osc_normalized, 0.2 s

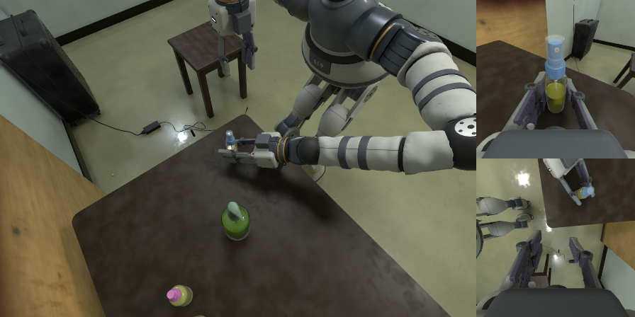R 393 -12 240, 0 2 -100, 99 -10 -1, 50. L 491 69 50, 55 -75 -37, -81 -58 -1, 30. Camera 668 406 632, -26 -44 -86, -81 59 -5

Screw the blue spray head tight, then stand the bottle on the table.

[0.000, 0.000, 0.000, 0.000, 0.000, 0.000, 0.16, 0.000, 0.000, 0.000, 0.003, -0.004, 0.001, 0.67]
